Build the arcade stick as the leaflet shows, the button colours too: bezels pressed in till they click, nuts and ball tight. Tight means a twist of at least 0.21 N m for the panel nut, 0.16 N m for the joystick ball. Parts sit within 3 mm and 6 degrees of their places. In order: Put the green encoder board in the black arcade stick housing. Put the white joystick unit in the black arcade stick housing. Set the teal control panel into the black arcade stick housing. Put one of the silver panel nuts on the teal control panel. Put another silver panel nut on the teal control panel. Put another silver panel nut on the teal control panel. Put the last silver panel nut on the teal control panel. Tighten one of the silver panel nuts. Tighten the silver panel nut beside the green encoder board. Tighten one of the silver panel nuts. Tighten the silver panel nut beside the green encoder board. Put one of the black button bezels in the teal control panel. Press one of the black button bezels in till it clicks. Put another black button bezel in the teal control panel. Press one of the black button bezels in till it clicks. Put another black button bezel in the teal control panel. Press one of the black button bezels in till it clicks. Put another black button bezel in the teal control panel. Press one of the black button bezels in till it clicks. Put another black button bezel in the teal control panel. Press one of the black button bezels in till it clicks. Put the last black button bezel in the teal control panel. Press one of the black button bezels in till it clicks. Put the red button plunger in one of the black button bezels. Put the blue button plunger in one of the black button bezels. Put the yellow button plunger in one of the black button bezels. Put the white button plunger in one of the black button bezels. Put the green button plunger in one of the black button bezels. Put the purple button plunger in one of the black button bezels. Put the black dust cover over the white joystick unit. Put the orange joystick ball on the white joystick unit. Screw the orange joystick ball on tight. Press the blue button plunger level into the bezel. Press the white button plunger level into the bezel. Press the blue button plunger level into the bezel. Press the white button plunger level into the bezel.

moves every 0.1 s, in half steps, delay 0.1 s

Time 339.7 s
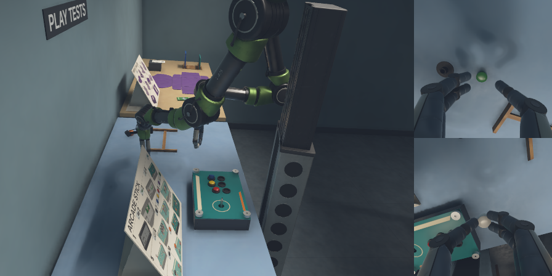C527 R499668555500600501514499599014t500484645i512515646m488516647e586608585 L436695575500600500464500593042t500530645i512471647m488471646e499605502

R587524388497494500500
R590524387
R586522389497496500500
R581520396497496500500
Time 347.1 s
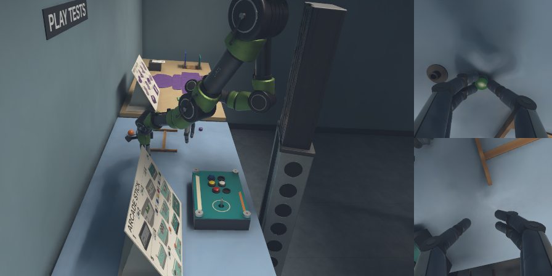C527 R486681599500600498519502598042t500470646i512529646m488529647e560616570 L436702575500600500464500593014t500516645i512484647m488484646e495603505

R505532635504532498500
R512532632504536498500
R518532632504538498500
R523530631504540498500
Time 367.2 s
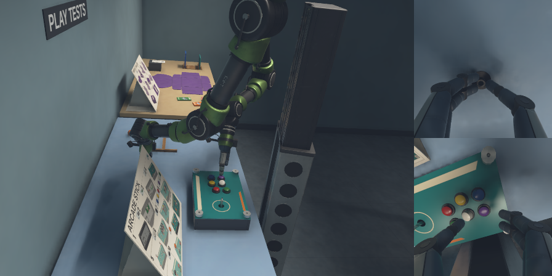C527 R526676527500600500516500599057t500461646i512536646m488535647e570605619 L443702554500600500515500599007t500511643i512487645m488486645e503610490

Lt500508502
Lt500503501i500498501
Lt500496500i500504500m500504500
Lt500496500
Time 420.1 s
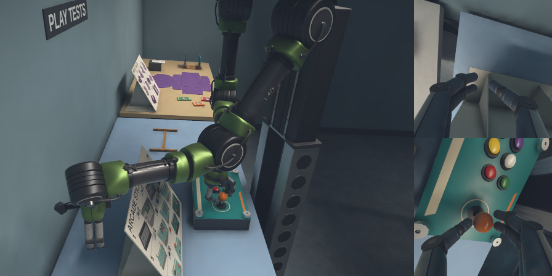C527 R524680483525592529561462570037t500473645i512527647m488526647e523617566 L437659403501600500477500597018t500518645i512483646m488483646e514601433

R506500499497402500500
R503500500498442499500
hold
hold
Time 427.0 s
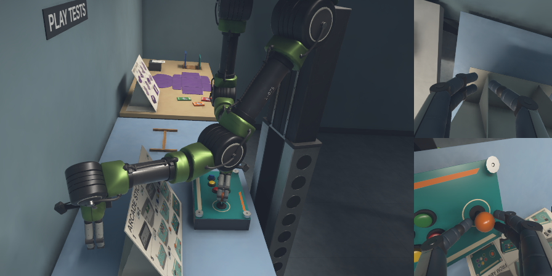C527 R524681485498593463495463407037t500473645i512526647m488526647e522616576 L437659403501600500477500597018t500518645i512483646m488483646e514601433

hold
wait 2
R502498501500504500500t500504501i500494500m500494500
R502498501500508500500
R503498502500516500500t500505500
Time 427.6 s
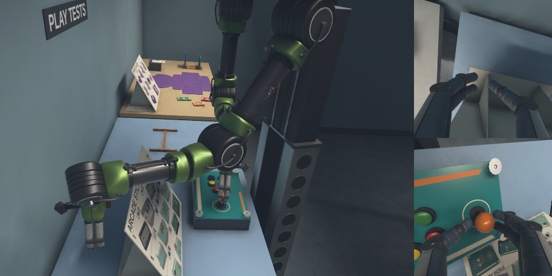C527 R524680485498593463494463407031t500475646i512523647m488523647e522616576 L437659403501600500477500597018t500518645i512483646m488483646e514601433

R503500502500524500500t500506500m500500499
R506500502499544502500t500504499i500497499m500496499
R506500502499566502500t500511496i500491497m500490497
R507500501500592500500t500517493i500485495m500484495
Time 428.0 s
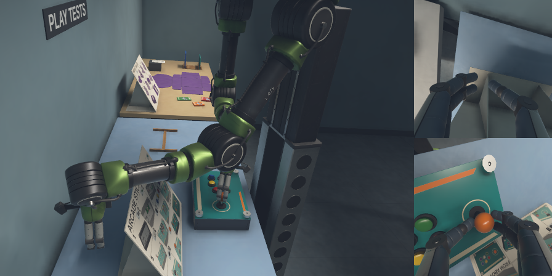C527 R525680485490593464475462411027t500478646i512522647m488522647e522616576 L437659403501600500477500597018t500518645i512483646m488483646e514601433

R507500498500610500500t500514495i500488496m500487496
R508498496500622500500i500488496m500487496
R507498498500626500500i500487496m500487496
R505498497498628499500t500516494i500486495m500485495
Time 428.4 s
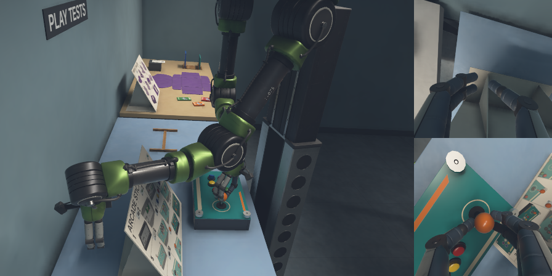C527 R525681485469593477427462443026t500479645i512521647m488522647e522617573 L437659403501600500477500597018t500518645i512483646m488483646e514601433

R504498495498628499500t500518493i500484495m500484495
R504498495498628499500m500483494
R504498495498626499500
R502498494498626499500
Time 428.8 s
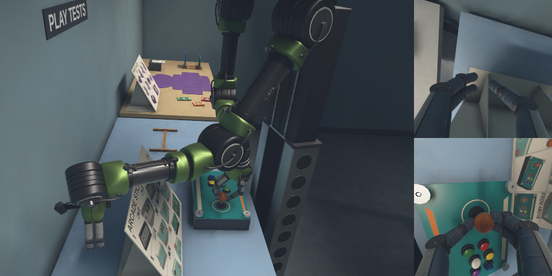C527 R525681484462593503408462506025t500479645i512521647m488521647e522617570 L437659403501600500477500597018t500518645i512483646m488483646e514601433

R501498496500622500500
R500498497500602500500
R501498498500578500500
R502498501497546500500
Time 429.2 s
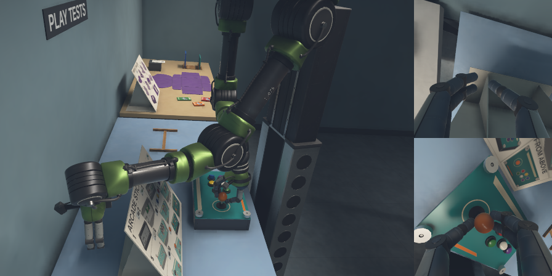C527 R525681483469593523424462553025t500479645i512520646m488522647e523617567 L437659403501600500477500597018t500518645i512483646m488483646e514601433

hold
R502500504
hold
R502500504500502500500
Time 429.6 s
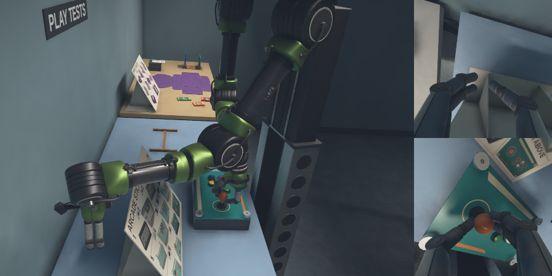C527 R525680483473593526433462564024t500479645i512519646m488522647e523617566 L437659403501600500477500597018t500518645i512483646m488483646e514601433

hold
R503500502500500500500t500510497i500494498m500491497
R503500502500496500500t500500501i500499500m500499500
R502500504500490500500t500498500i500501500m500501500
R502500504500482500500t500497500i500502500m500502500
R503498505500476500500t500497499i500504500m500503500
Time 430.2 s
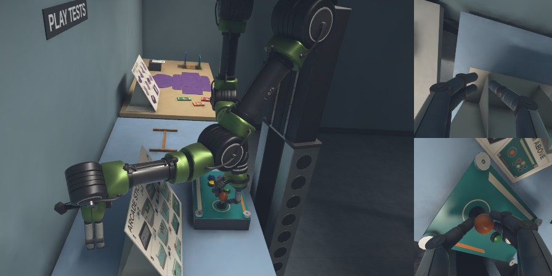C527 R525680483472593525431462562028t500477646i512520646m488523647e523617566 L437659403501600500477500597018t500518645i512483646m488483646e514601433

R503492505500472500500t500492500i500510500m500508500
R502480504500476500500t500485500i500518500m500513500
R500464503t500488500i500518499
R503446505i500510500
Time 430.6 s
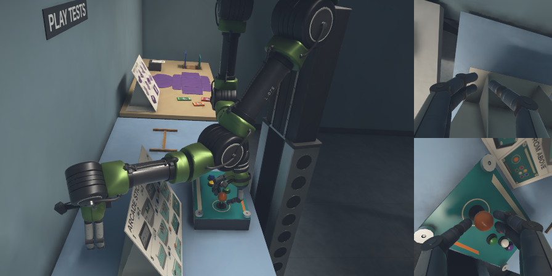C527 R525679484469593521423462551049t500467646i512532647m488532647e523617567 L437659403501600500477500597018t500518645i512483646m488483646e514601433

R510426513i500502500
R523414529
R537412550
R549416567
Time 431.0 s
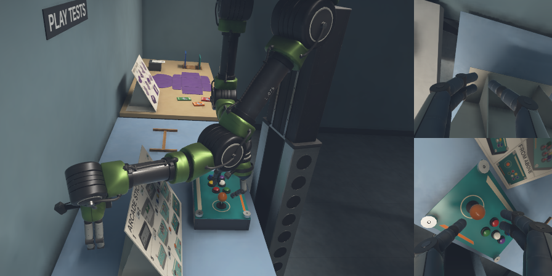C527 R527667486469593520422463550058t500462645i512538646m488537647e522617570 L437659403501600500477500597018t500518645i512483646m488483646e514601433

R554422576
R549432573
R542446559500500500500
R529464541
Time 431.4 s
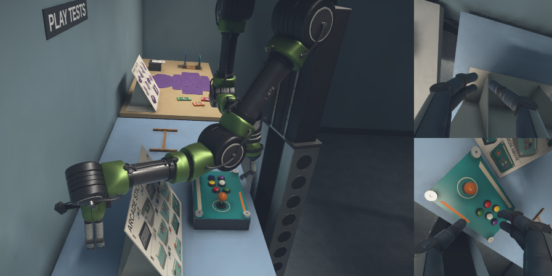C527 R534656496468593520422463550058t500462645i512537646m488537647e521616576 L437659403501600500477500597018t500518645i512483646m488483646e514601433

hold
hold
hold
R503500502
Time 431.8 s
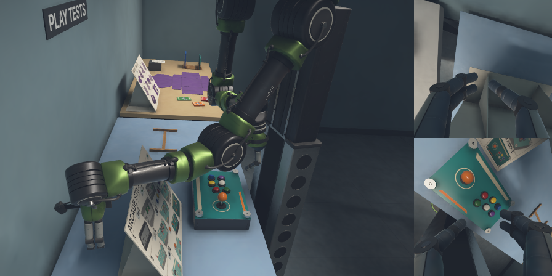C527 R538651501468593520422463550058t500462645i512537646m488537647e519616579 L437659403501600500477500597018t500518645i512483646m488483646e513601433

hold
L502496504t500505500i500496500m500495500
L499488514t500513500i500487500m500487500
L493474528t500520500i500480500m500480500
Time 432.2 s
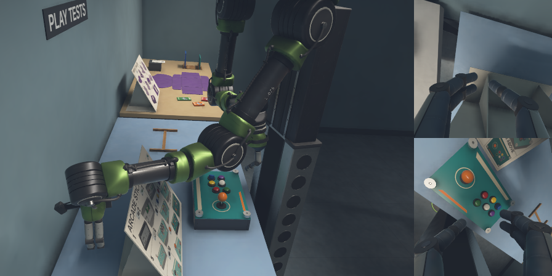C527 R538651501469593520422463550058t500462645i512537646m488537647e519616579 L437659403501600500477500597022t500520645i512481646m488481646e514601433

L485458547t500517500
L480446561
L478440569
L479440568502500501500
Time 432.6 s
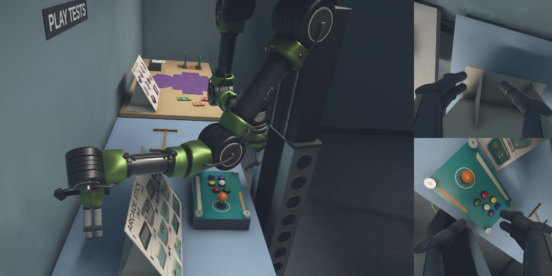C527 R538652501469593520422463550058t500462645i512537646m488537647e519616579 L434651412500600500477500597059t500539645i512463646m488463646e513602437

L482448558
L486460543
L492476527
hold
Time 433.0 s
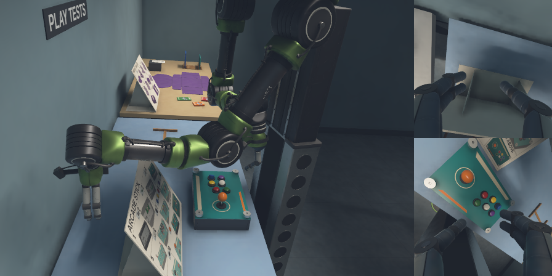C527 R538652501469593520422463550058t500462645i512537646m488537647e519616579 L431644419500600500477500597060t500539645i512462646m488463646e512602439

hold
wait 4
L502498504
hold
hold
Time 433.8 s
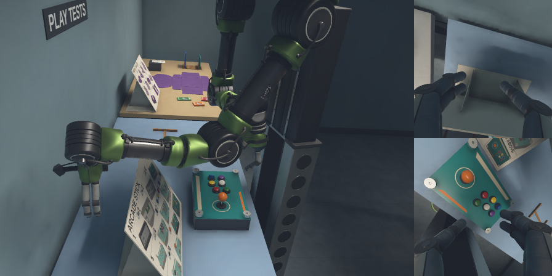C527 R538652501469593520422463550058t500462645i512537646m488537647e519616579 L431644420500600501477499597060t500539645i512462646m488463646e512602440

hold
L502498501
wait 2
R489508514497500498500t500508500i500492500m500491500
R474520530497500495500t500512500i500488500m500488500
R451536555495502491500t500512500i500488500m500487499
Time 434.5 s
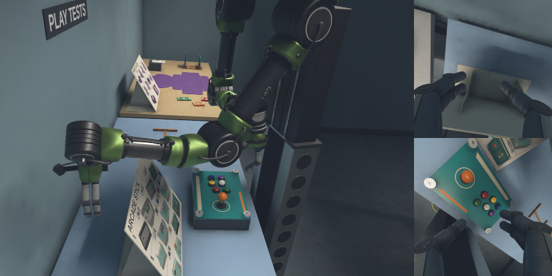C527 R537652502469593520422463550052t500465645i512534647m488534647e519616582 L431644420500600501477499597060t500539645i512462646m488463646e512602440

R434548573493502489500t500504500i500496500m500499499
R424554585493502489500t500505499i500496499m500495499
R422558589492502491500t500503500i500497500m500497500
R420560587492502491500t500505499i500496499
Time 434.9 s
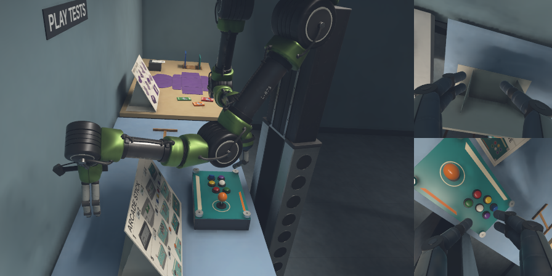C527 R528659511474595517420469552037t500473645i512526646m488527646e520612596 L431644420500600501477499597060t500539645i512462646m488463646e512602440

R424562583492502491500t500511497i500491498m500492498
R435570571493502492500t500501500i500499500m500499500
R449574557493502492500t500506499i500495500m500494499
R469570536493502492500t500496502i500502501m500502501
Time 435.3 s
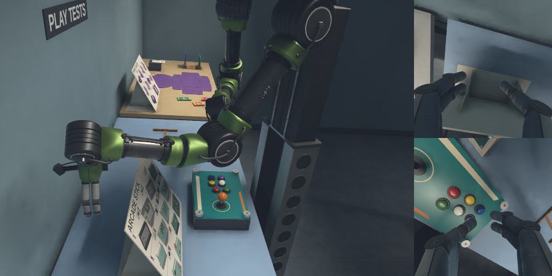C527 R514670526481597513419477554023t500481644i512520645m488520646e538605610 L431644420500600501477499597060t500539645i512462646m488463646e512602440

R482558519493500492500i500501501m500501501
R494544508495500493500
R498532503
R500522503
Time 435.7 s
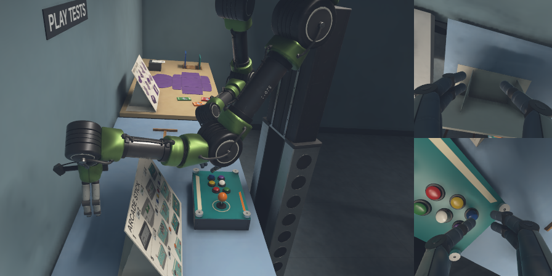C527 R511679529485598510418482555026t500478645i512521646m488521646e545604608 L431644420500600501477499597060t500539645i512462646m488463646e512602440

R502518501
R502512497
R502510494
R499510492
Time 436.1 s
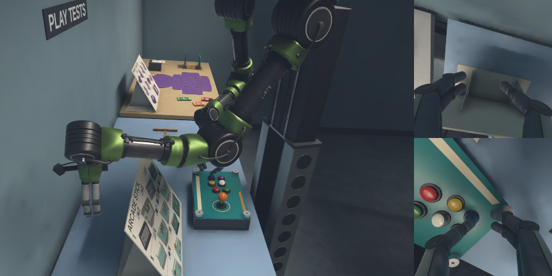C527 R511682529486599510418483555025t500479645i512522647m488521647e545605607 L431644420500600501477499597060t500539645i512462646m488463646e512602440

R497508490t500497501
R497508490t500495502
R497506490
R499506492t500493503
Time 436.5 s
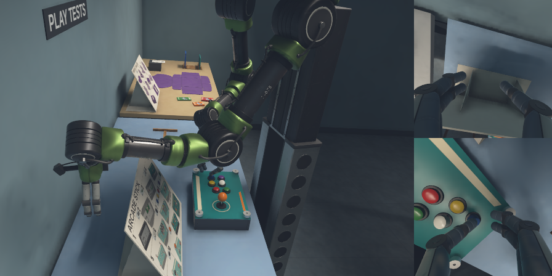C527 R511683528486599510418483555022t500482644i512522647m488521647e544606606 L431644420500600501477499597060t500539645i512462646m488463646e512602440

R499504492t500491503
R501494493t500490504
R504482495t500491503
R523474490
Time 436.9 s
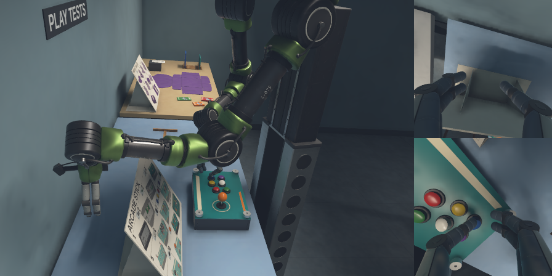C527 R510683526486599510418483555027t500477646i512522647m488521647e543606606 L431644420500600501477499597060t500539645i512462646m488463646e512602440

R541472484t500500499
R555480480t500504499
R555486480
R549492483t500503499
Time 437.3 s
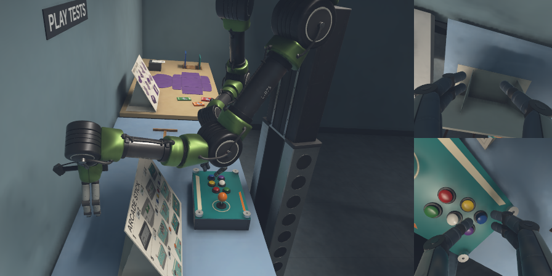C527 R516679524485598510418482555029t500475646i512522647m488521647e535606609 L431644420500600501477499597060t500539645i512462646m488463646e512602440

R538494487
R525498492
hold
hold
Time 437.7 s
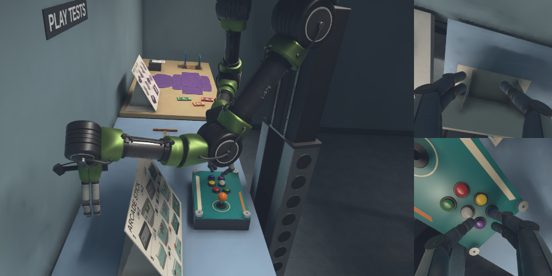C527 R522678522486598510418483555027t500478645i512522647m488521647e530606610 L431644420500600501477499597060t500539645i512462646m488463646e512602440

hold
hold
R502508501
R503514500
R501520498
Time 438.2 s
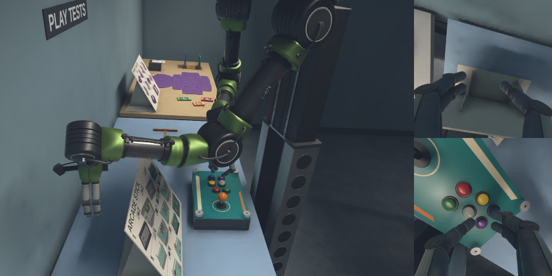C527 R522679522486599510418483555027t500478645i512522647m488521647e530606610 L431644420500600501477499597060t500539645i512462646m488463646e512602440

R501520498
R501520498
R503518500
R503514502
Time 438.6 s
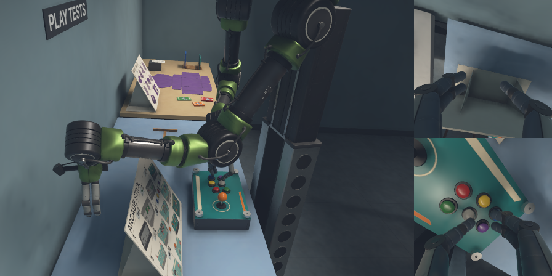C527 R522682521486599510418483555027t500478645i512522647m488521647e530607609 L431644420500600501477499597060t500539645i512462646m488463646e512602440

R503510505
R503510510
R501510511t500498501
R502512514
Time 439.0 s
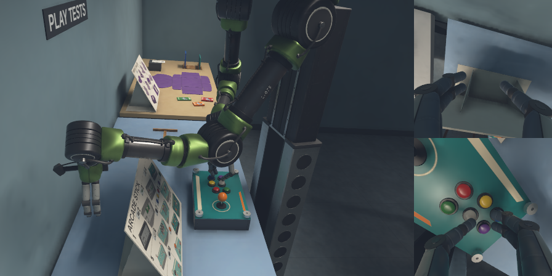C527 R522683521486599509418484555025t500479644i512522647m488521647e530606609 L431644420500600501477499597060t500539645i512462646m488463646e512602440

R502512514t500497502
R500510516t500496502
R502508514t500494503
R503506512t500493503
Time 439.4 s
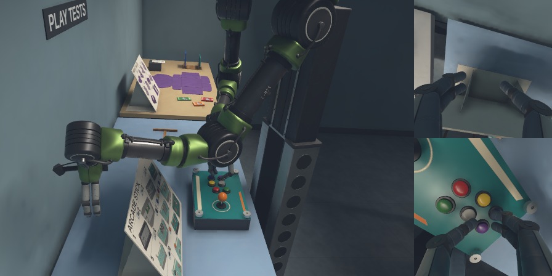C527 R522684523486599509418483555023t500481644i512522647m488521647e530606610 L431644420500600501477499597060t500539645i512462646m488463646e512602440

R504502511t500492503
R504492508t500492502
R501478506t500492502
R484470508t500493501
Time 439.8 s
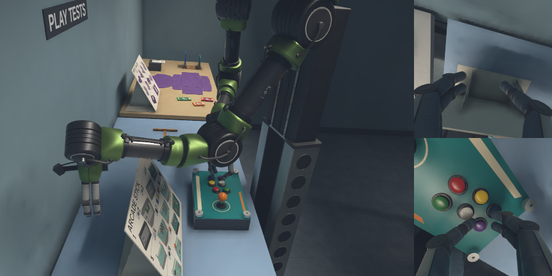C527 R522683524486599510418483555027t500477646i512522647m488521647e530605611 L431644420500600501477499597060t500539645i512462646m488463646e512602440

R466470514t500498500
R451476520t500503499
R449484523t500504499
R455490521t500504499
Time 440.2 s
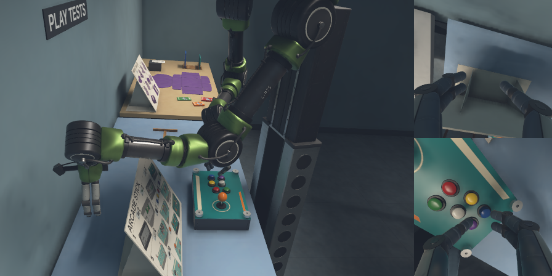C527 R516679527486599509418483555029t500475646i512522647m488521647e540604610 L431644420500600501477499597060t500539645i512462646m488463646e512602440

R466496517
R480498509
hold
hold
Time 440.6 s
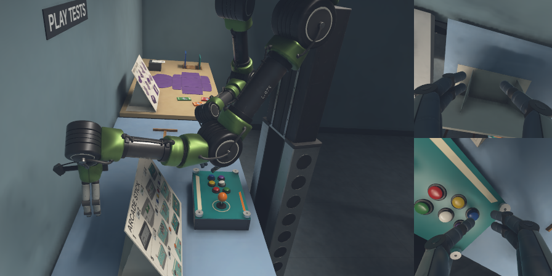C527 R511678529486599510418483555027t500477646i512522647m488521647e545604608 L431644420500600501477499597060t500539645i512462646m488463646e512602440

hold
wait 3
R503500500
R501500498
hold
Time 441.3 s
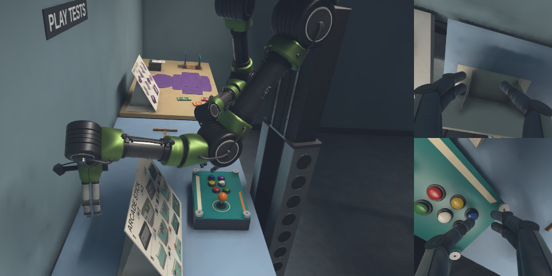C527 R511678529486599510418483555027t500477646i512522647m488521647e545604608 L431644420500600501477499597060t500539645i512462646m488463646e512602440

hold
hold
R506508502
R506516505
R508522506
